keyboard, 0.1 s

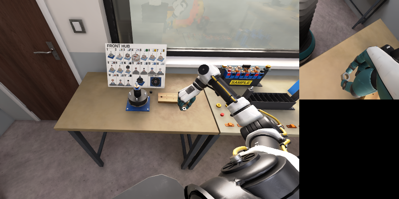R 194 559 462, 2 100 0, -95 2 -32, 6, tips 15 32 124, 15 63 125, 7 44 71, -10 41 63, -21 39 57. Base. Head -27 46. Camera 653, 0 73 68, 100 0 0

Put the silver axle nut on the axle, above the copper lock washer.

> a20 r10 w9 x6
